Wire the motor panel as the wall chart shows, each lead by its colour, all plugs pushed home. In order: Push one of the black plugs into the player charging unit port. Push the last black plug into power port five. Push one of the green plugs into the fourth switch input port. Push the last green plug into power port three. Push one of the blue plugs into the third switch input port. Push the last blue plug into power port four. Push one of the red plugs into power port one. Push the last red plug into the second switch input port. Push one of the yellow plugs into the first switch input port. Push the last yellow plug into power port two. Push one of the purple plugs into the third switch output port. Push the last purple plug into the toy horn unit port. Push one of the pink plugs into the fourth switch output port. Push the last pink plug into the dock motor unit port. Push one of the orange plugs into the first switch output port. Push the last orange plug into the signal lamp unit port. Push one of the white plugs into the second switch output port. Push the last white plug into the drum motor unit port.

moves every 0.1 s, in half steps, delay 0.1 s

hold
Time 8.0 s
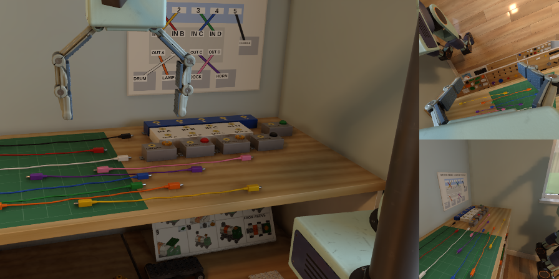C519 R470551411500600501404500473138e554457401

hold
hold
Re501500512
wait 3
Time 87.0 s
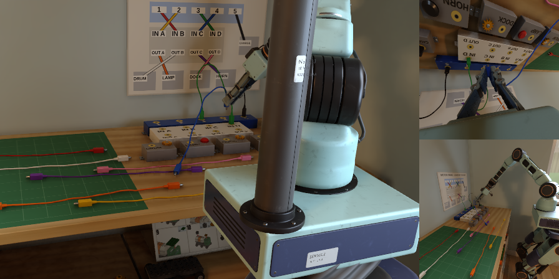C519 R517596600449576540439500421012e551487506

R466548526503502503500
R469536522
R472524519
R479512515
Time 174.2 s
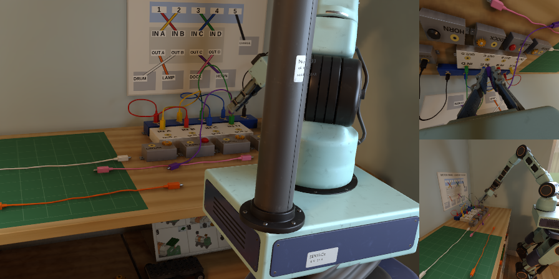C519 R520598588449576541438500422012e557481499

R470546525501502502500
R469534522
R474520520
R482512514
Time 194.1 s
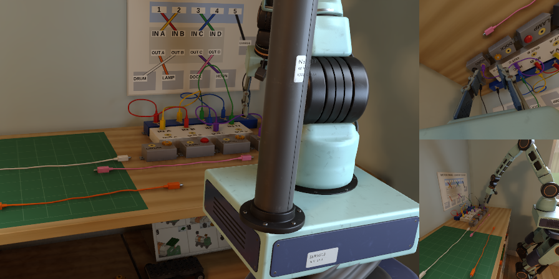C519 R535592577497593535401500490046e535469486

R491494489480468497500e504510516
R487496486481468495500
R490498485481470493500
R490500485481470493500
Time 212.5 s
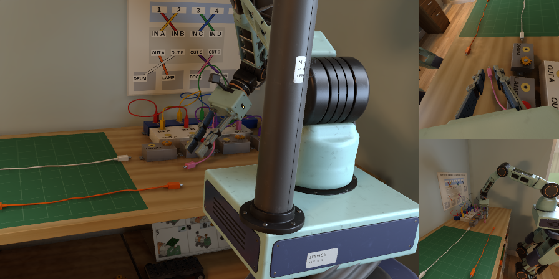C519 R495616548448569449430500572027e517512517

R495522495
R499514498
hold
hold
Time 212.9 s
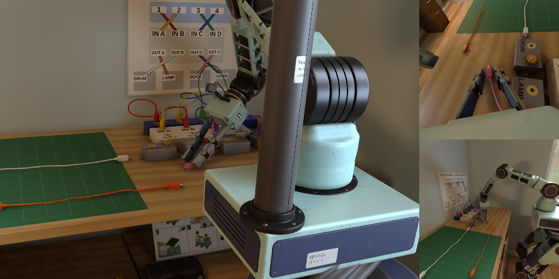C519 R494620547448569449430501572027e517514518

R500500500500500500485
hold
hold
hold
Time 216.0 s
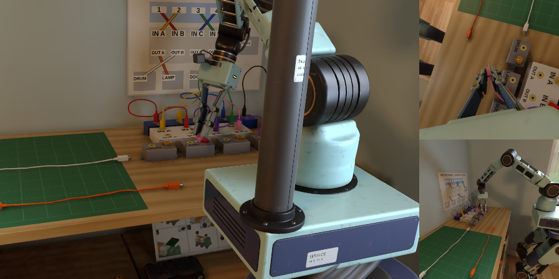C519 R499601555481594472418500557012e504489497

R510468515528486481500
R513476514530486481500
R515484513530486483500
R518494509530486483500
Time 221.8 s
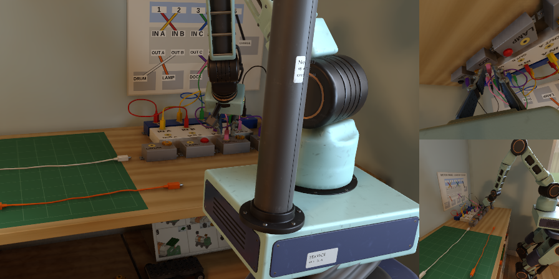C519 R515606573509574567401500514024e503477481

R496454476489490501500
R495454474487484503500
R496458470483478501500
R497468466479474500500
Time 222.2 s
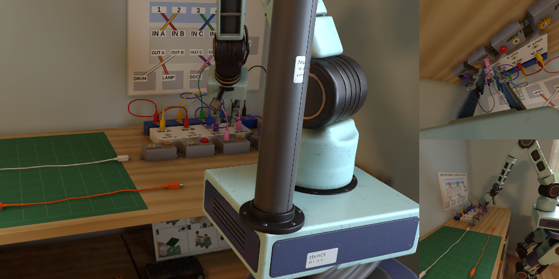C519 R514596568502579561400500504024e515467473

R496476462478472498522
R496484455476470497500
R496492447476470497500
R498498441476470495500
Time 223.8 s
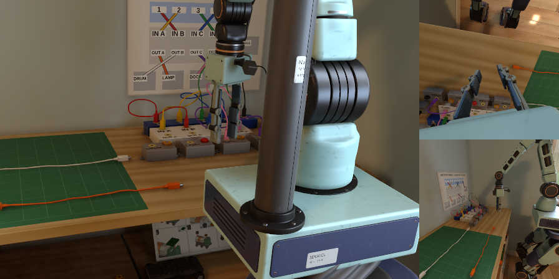C519 R510593519504600497434500425046e531460465

R464504494486470482500
R455504506487472480500
R450504515487472480500
R447504518489470478500
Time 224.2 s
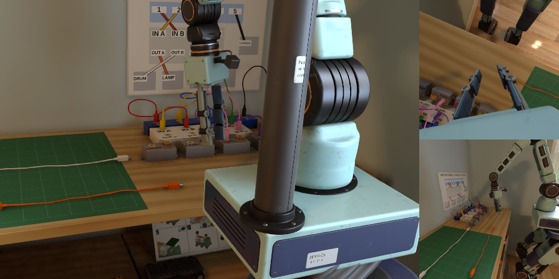C519 R501593519520597490453500412046e521465474

R448506521491470479500
R449506519493470479500
R451510511494470478500
R456512502496472478500
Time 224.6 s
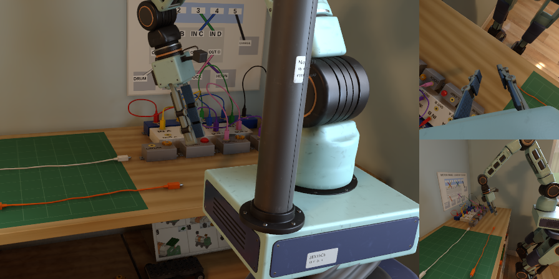C519 R490595523538592490474500403046e507475481

R463518492498472479500
R469522483498470477500
R473526476500470477500
R475528472502470478500
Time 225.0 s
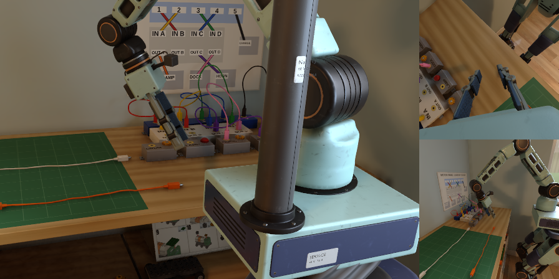C519 R482599521555583498496500400046e495483482

R478528469502470478500
R478528469502472480500
R479528469503476482500
R480524474504482487500
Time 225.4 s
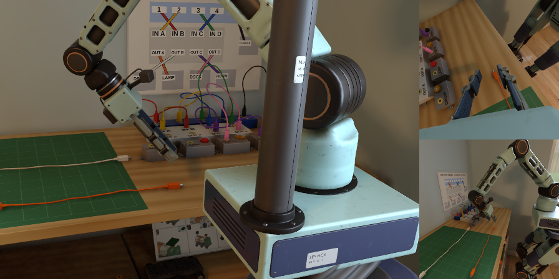C519 R477605514567573512518500402046e483491477

R483520479503488490500
R488514484502492494500
R494510490
R497504495
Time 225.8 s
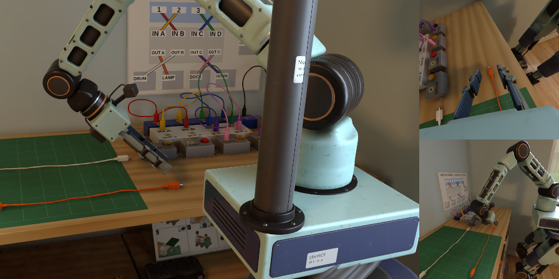C519 R473609509570568519526500404046e478495475

R499502498
hold
hold
hold
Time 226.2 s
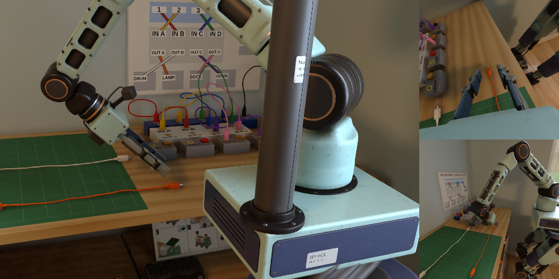C519 R473609509570568519526500403046e478495475

R502502501500500500481
R505508504500498500500
R513520506500496500500
R520532510500494500500
R520540510500492500500
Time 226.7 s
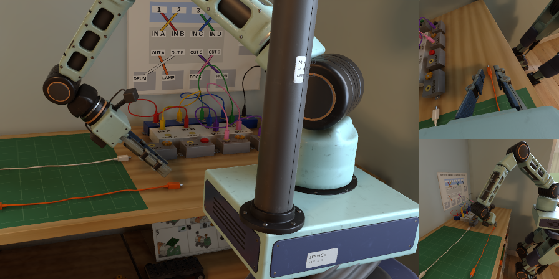C519 R475612510570568521528500404027e477496475

R518540509500494500500
R511532505500496500500
R506526502
R502514501
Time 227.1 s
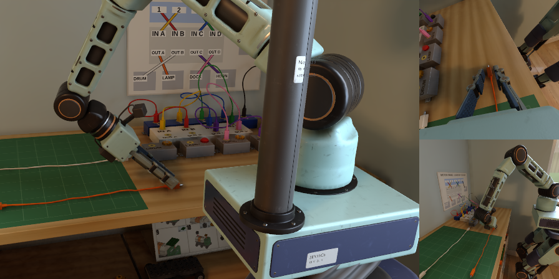C519 R479621511569568523532500405027e475500477

R500508500
R500508500499500502490
R500508500499500502490
R500508500499500502490
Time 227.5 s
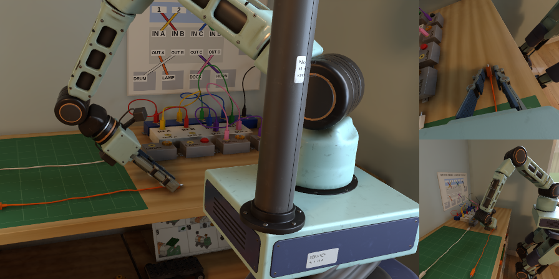C519 R479621511569568524532500405026e475500477

R499508502499500502490
R499506502499500502491
R500506500499500502494
R500506500499500502494
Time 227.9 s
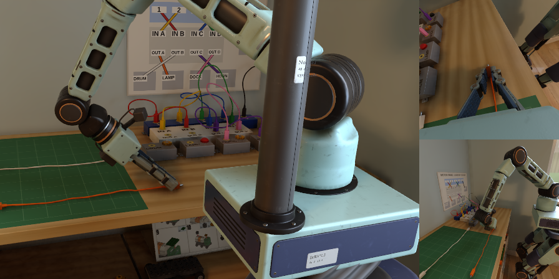C519 R479621511569568523532500405012e475500477

R500506500499500502494
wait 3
R500502500
R500494500
R502484501
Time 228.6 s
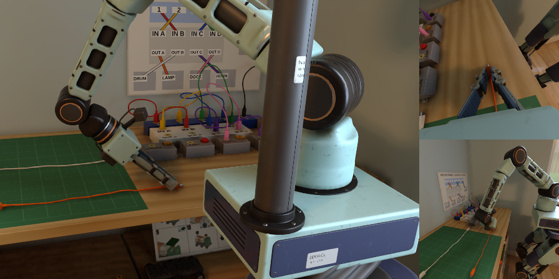C519 R479621511569569523532500405012e476499477

R501468504499502502500
R498458508498504506500
R499456512497508510500
R501458519494512515500
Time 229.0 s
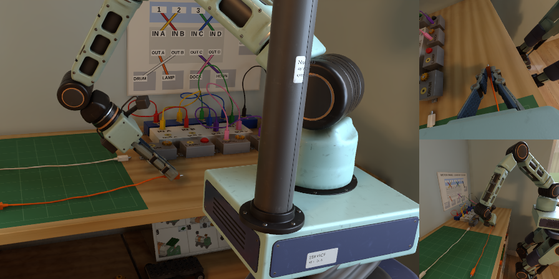C519 R479613513566572521529501404012e481492477

R499466527492516521500
R497472534492518527500
R496476536494520529500
R496480536495520532500
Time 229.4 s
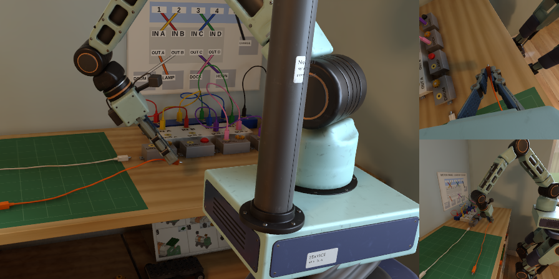C519 R478606520553584509516500401012e493484481

R496480536497520532500
R496480538497520532500
R496480538499520533500
R496480538499522533500
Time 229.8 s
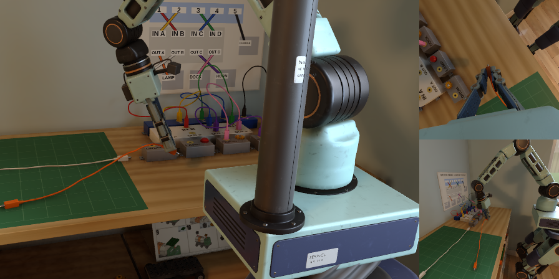C519 R477602528532595500501500400012e505478484

R496478538502522532500
R496480538503520532500
R496480538503520532500
R497480539503520532500
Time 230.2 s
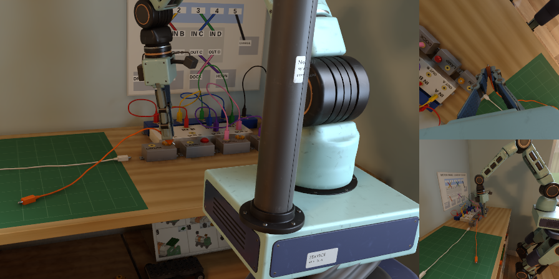C519 R476597537508600499484500401012e517473485

R496478538506520531500
R496478538508520531500
R496480538510520532500
R497482541510520532500
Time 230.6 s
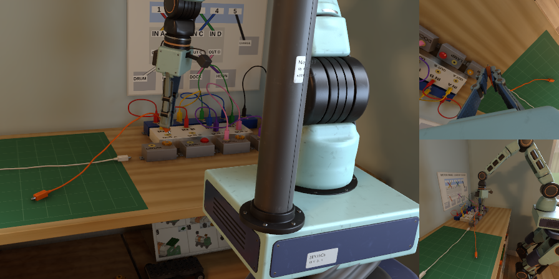C519 R475592545484599505469500405012e527470484

R495484540510520530500
R497488541512520530500
R496492543515520529500
R496496543515520529500
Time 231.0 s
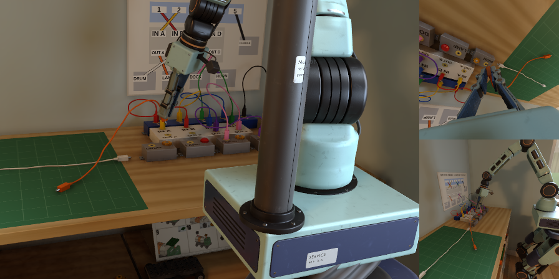C519 R474589555464592518455500411012e536469485

R496502545515520529500
R500506544515520527500
R505514543514518523500
R509524542514514518500
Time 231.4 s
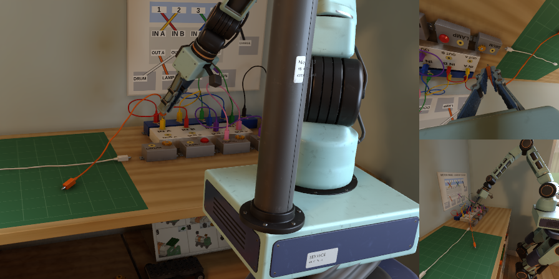C519 R475591564451580534442500419012e549473492

R513534541511510513500
R516544540507508510500
R514546539505504505500
R510544538
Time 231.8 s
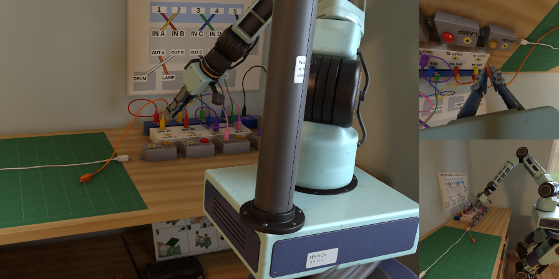C519 R478599573448574542437500422012e561485502

R502534538
R495524532
R493514525
R493506517
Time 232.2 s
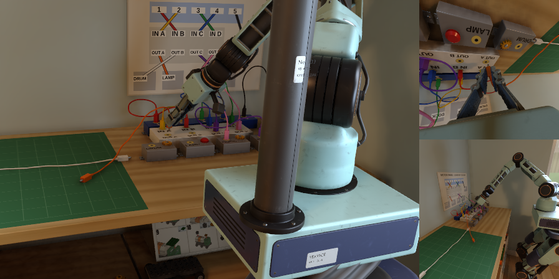C519 R477605581448574542438500422012e560491508

R498502508
R499500504
hold
hold
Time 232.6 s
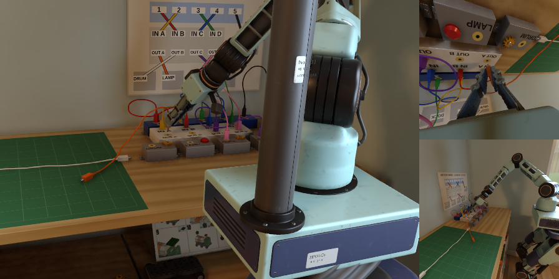C519 R477605582448574542437500422012e559492509

hold
R500502500501500502500
R501506498
R502512499
R500512500
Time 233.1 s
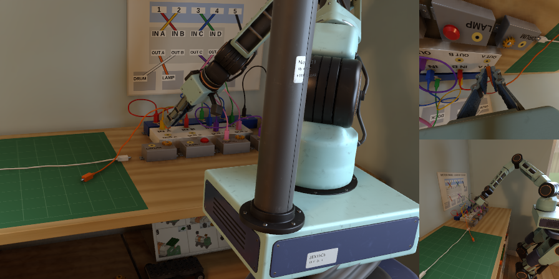C519 R477606581447573543437500422012e561494509

R499512502
R500512500
R500512500
R500512500
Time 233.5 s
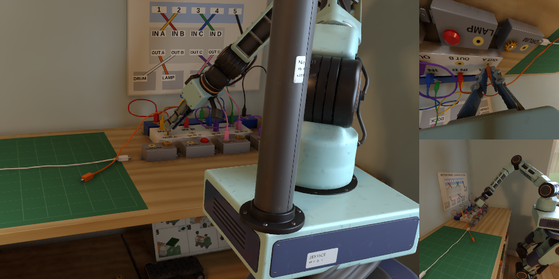C519 R477609582447573543437500422012e561496511

R500516500
R500520500
R500524500
R500526500
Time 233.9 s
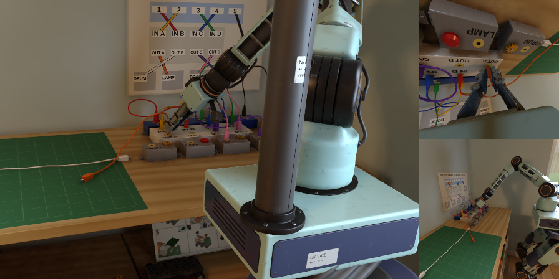C519 R477610582446572543437500422012e562498512

R499526502
R500524500
hold
hold
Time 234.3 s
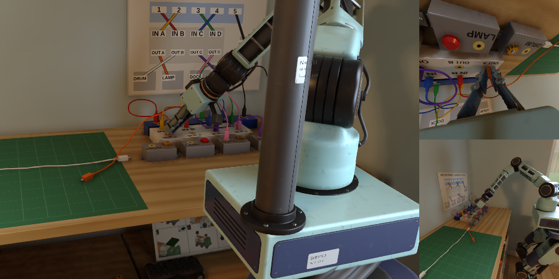C519 R477611582446572544437501422012e563499512

R500514500
R500506500
R500500500
R501498498
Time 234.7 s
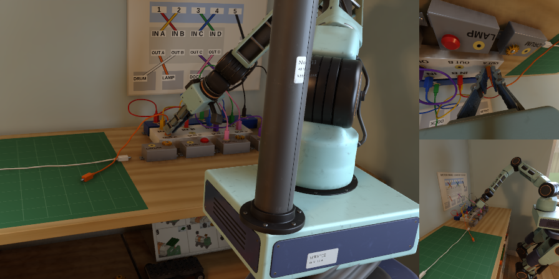C519 R477611582447573543437500422012e562498512

R501496498
hold
hold
R501496498500500500512
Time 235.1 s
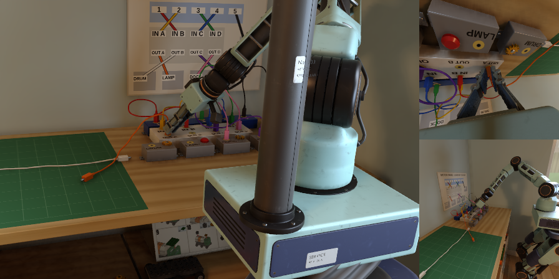C519 R477611582447573543437500422012e561497512

hold
hold
hold
hold
